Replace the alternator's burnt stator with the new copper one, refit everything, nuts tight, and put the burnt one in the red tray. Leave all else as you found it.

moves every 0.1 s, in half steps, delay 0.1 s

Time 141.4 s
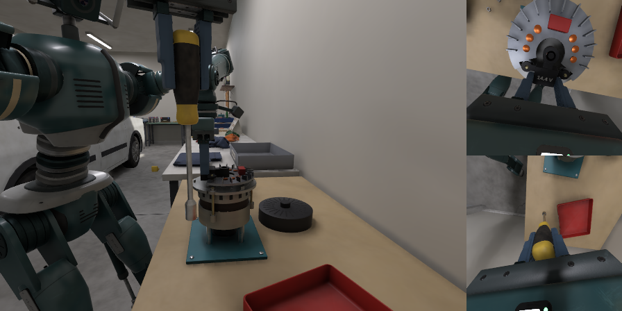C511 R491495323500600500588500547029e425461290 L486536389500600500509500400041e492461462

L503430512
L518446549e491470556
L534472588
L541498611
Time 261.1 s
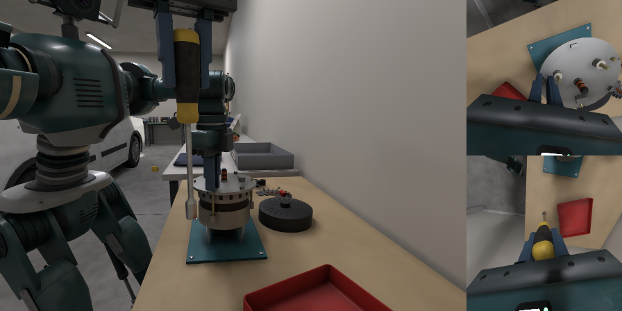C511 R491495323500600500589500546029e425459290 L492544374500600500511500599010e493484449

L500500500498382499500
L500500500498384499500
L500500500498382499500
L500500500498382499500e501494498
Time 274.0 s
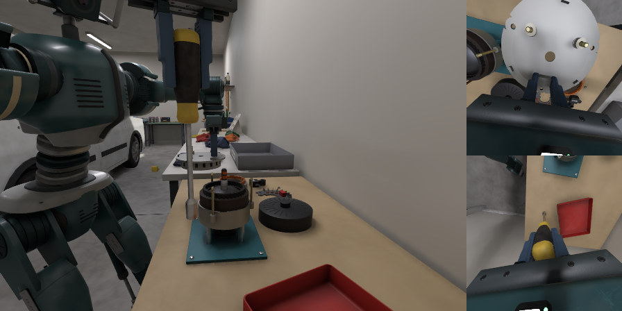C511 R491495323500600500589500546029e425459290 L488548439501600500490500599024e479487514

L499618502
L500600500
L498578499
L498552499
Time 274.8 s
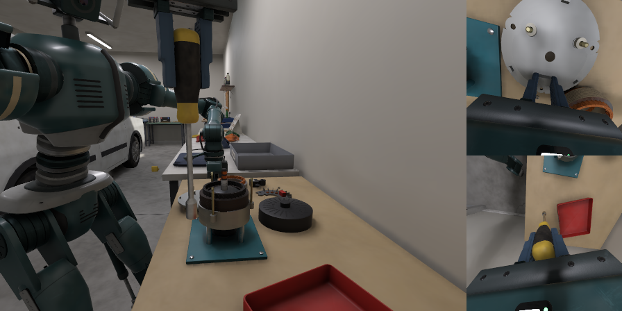C511 R491495323500600500589500546029e425459290 L488575440500600500490500600024e479499512

hold
L500498500
hold
hold
hold
L500496500
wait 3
L498500499500500500512
hold
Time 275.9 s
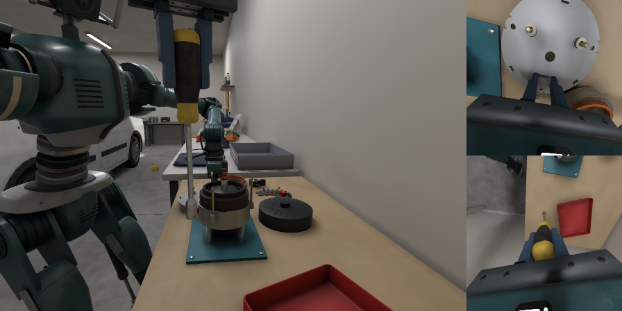C511 R491495323500600500589500546029e425459290 L488575439501600500490500600028e479499512

hold
hold
hold
hold
L500472500
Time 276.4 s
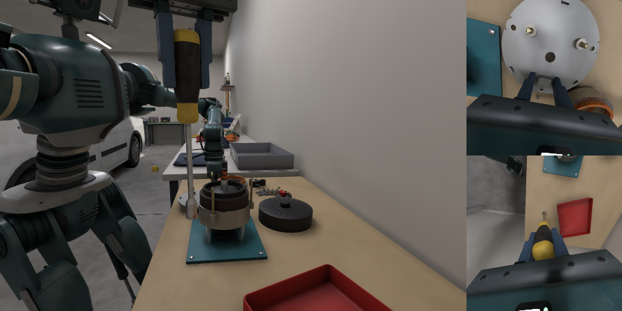C511 R491495323500600500589500546029e425459290 L488575439500600500490500600036e479499512

L501438498
L504402491
L509384484499498502524
L516376472499492502500
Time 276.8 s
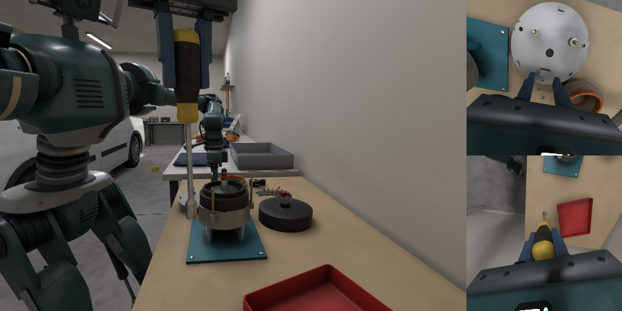C511 R491495323500600500589500546029e425459290 L489556438500600500490500599036e480492512

L522378464502486501500
Re500500500 L528384453502480501500e532446451
L531396449500478500500e530444447
L527422455500484500500e523458452
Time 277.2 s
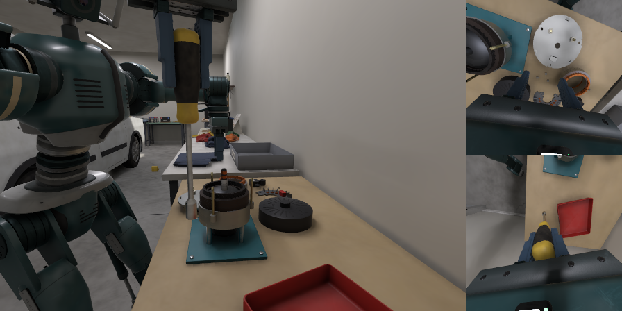C511 R491495323500600500589500546029e425459290 L494533430500600500478500598060e486481503

L519446469500490500500e515476466
L510474483500494500500
L504492495
L500500500
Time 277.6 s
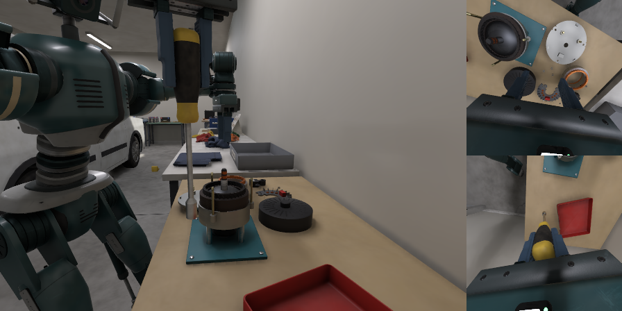C511 R491495323500600500589500546029e425459290 L497523424500600500471500596060e489477498

hold
B500499499
B502495490
B505487474
B508479458
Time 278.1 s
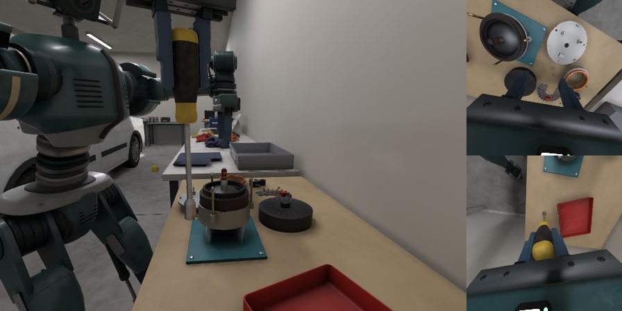C511 R489494320500600500590500544029e421459287 L498523421500600500473500596060e492477493

B509474450
B509475452
B507479461
B504488478
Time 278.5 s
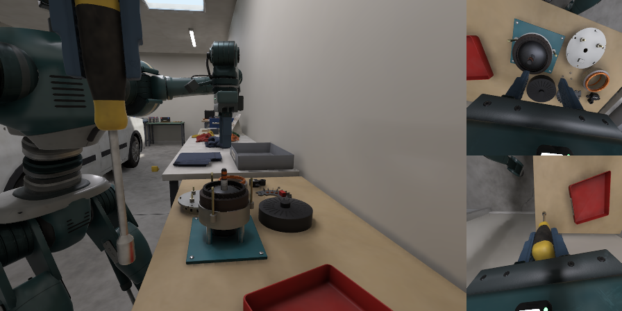C511 R476495296500600500595500531029e404459273 L498523394500600500487500599060e502477467

hold
hold
R502498504499500502500
hold
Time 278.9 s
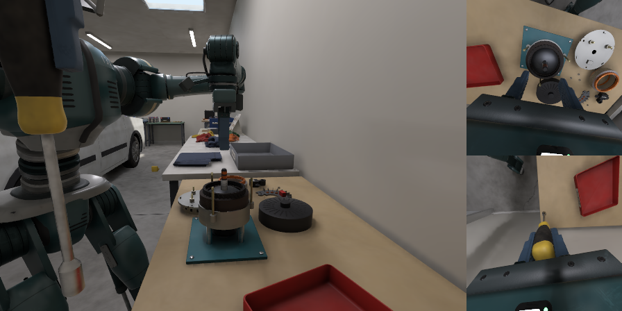C511 R473495292500600500596500529029e402459272 L498523390500600500490500599060e503477465

hold
hold
hold
L500520500
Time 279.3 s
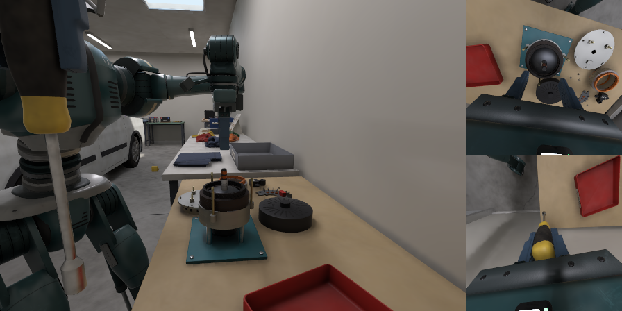C511 R473495292500600500596500529029e403459272 L498523390500600500490500599060e503477465

L500542500
L500562500
L500568500
L500558500
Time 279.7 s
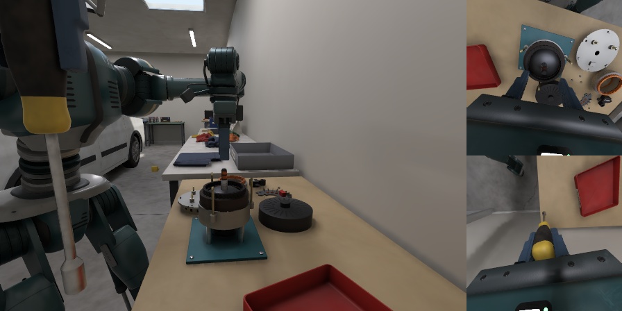C511 R473495292500600500596500529029e402459272 L498535390500600500490500599060e503483465

L502540501
L502520501
L500506500
hold
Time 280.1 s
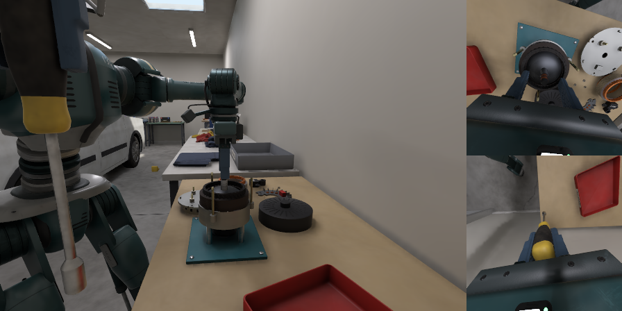C511 R473495292500600500596500529029e402459272 L498541390500600500490500599060e503486465

hold
L500522500
L500544500
L500548503
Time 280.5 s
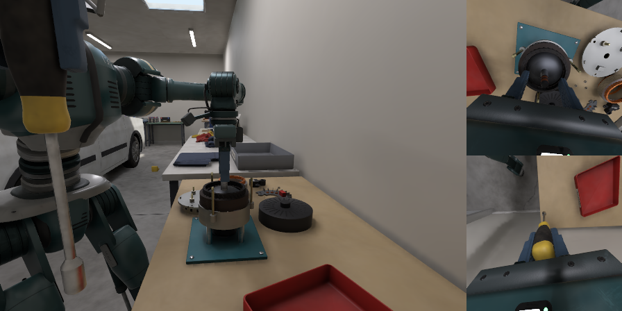C511 R473495292500600500596500529029e402459272 L498545390500600500490500599060e503488465

L500536500500500500512
L500520500
hold
hold
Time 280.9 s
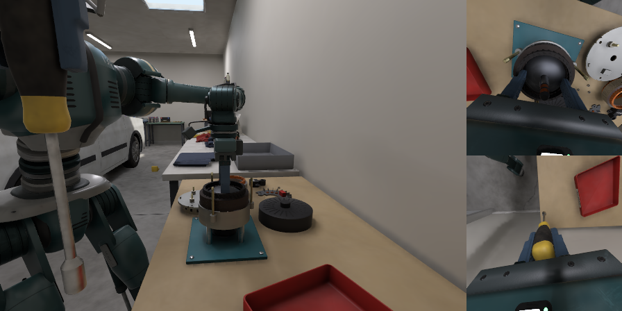C511 R473495292500600500596500529029e403459272 L498550390500600500490500599069e503490465

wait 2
L500500500498500499509
L500496500
L500482500
L500462500
L501436498
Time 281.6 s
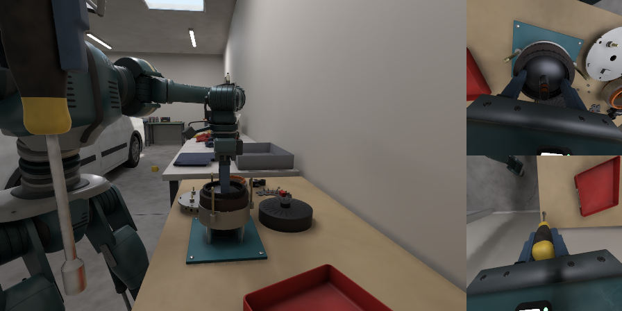C511 R473495292500600500596500529029e403459272 L498549390500600500490500599069e503489466

L498414499
Re500500500 L498392499e501444498
L505380496500498500500
L531390489500488500500
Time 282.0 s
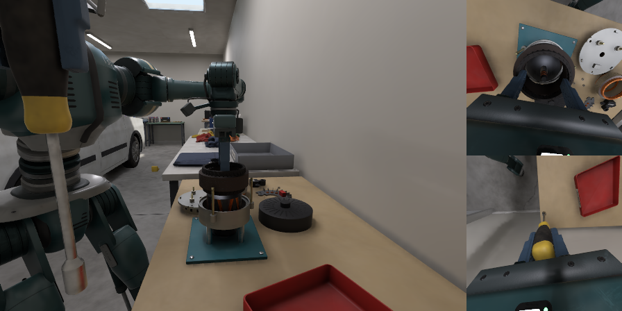C511 R473495292500600500596500529029e403459272 L498531390500600500489500599069e503479465

L561414479500474500500
L591452469498462499500
L611486463500454497500
L619506462500452497500
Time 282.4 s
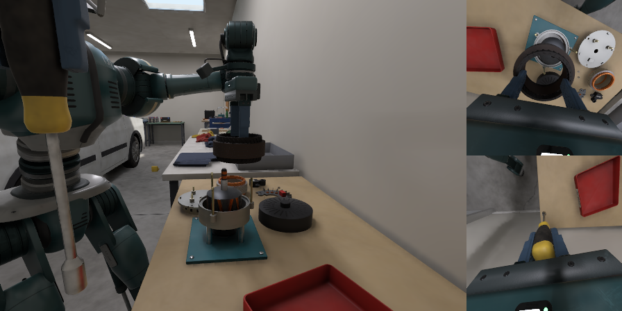C511 R473495292500600500596500529029e403459272 L513517385499600500469500595069e504475457

L620510460498450499500
L611526463498450499500
L600546468500454497500
L567580478501472498500
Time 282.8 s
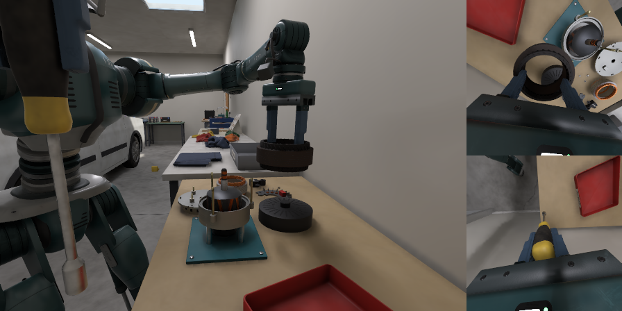C511 R473495292500600500596500529029e403459272 L540525376499600500433500575069e505478443

L534606488
L510620497
L503618500
L500614500
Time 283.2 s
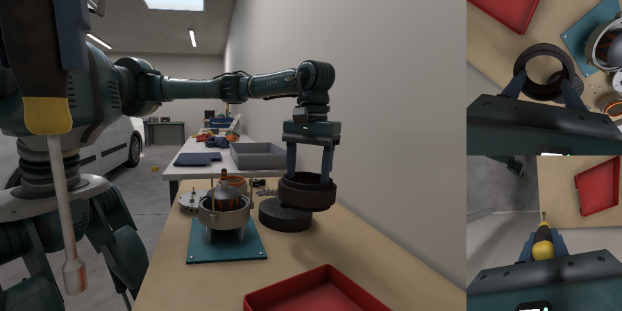C511 R473495292500600500596500529029e403459272 L545547375499600500430499572069e505490438

L500602500
L499572502
L497544500
L498524499
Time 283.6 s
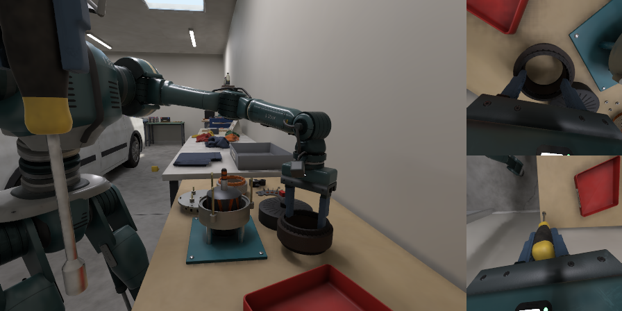C511 R473495292500600500596500529029e403459272 L545567375500600500430500572069e503498436

L497516500
hold
hold
L499502502
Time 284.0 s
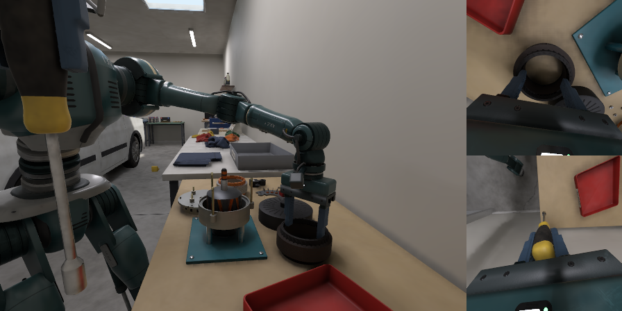C511 R473495292500600500596500529029e403459272 L545570375500600500430500572069e503499435

hold
hold
hold
L499502502498500499490
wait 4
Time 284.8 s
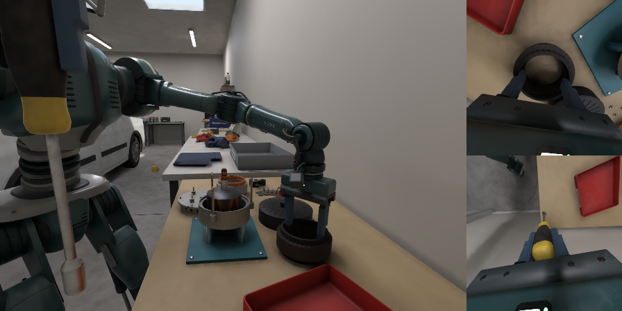C511 R473495292500600500596500529029e402459272 L545570375500600500430499572069e503500435

hold
hold
hold
hold
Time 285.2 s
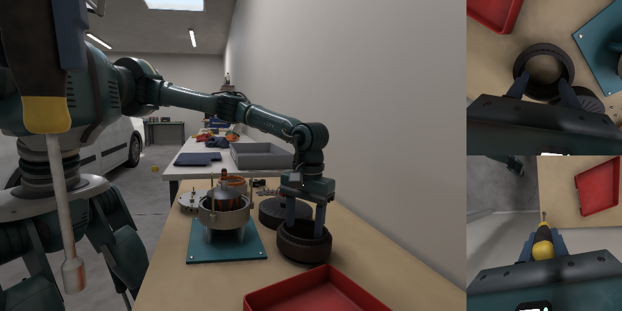C511 R473495292500600500596500529029e403459272 L545571375500600500430500572059e503500436

L499470502
L498438503
L494404511
L486390522e511438541
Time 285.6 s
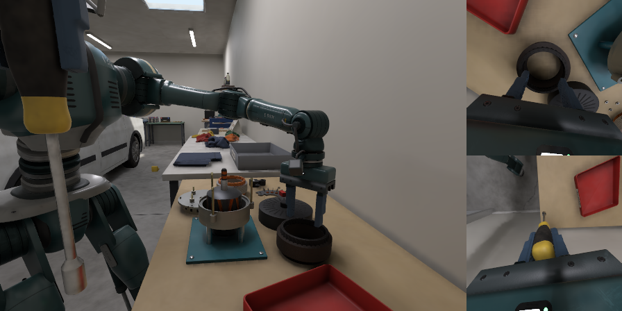C511 R473495292500600500596500529029e403459272 L544556376500600499430501572059e504494440

L476386542e509440562
L465394563502504501500e503450582
L457418583502508501500e492464600
L449436597502510501500e483474612
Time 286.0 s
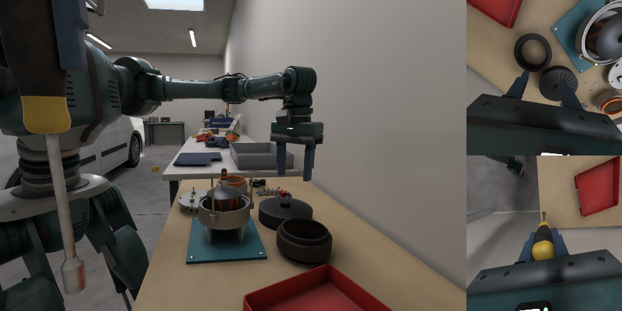C511 R473495292500600500596500529029e402459272 L537537389501600500433501574059e505483457

L443454605500510503500e473484615
L440468610500510503500e463490615
L439476614502510501500e452496617
L440478613502508501500e444494608
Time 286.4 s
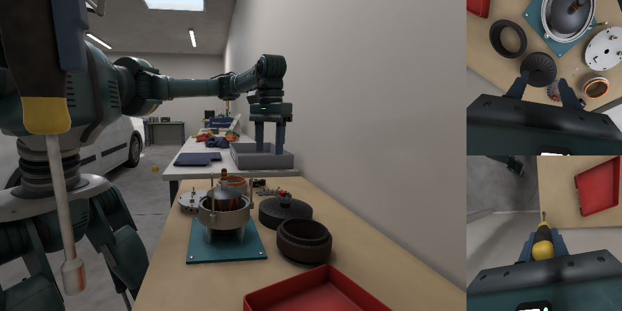C511 R473495292500600500596500529029e402459272 L524528415501600500439501579059e497480482

L441478611500508503500
L443480605500508503500
L457484580500508503500
L471490555
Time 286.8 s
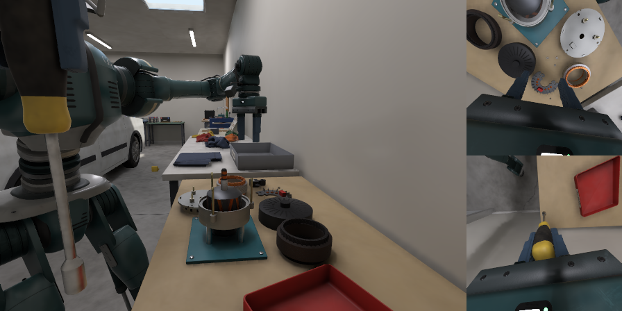C511 R473495292500600500596500529029e403459272 L514524433500600500443501582059e483480501

L487496528502502501500
L496498509
L499500502
hold
B500501501
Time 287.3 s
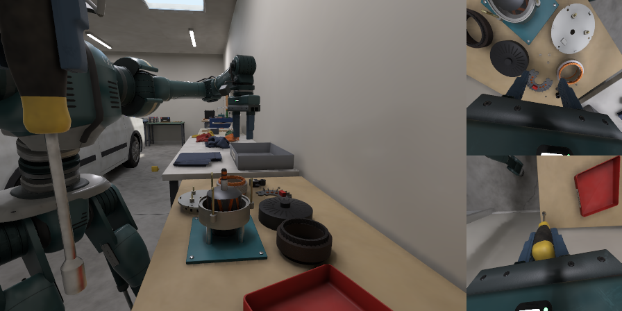C511 R473495292500600500596500529029e403459272 L512523436500600500443500582059e480481504

B498505510
B493513524
B489521539
B487525547
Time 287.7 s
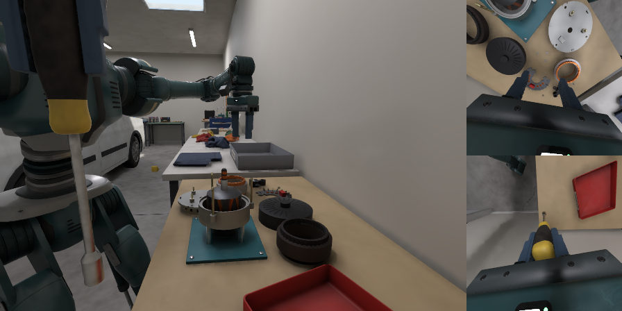C511 R480495303500600500594500535029e410459278 L509523449500600501438499579059e473481515

B488525547
B490520538
B494512523
hold
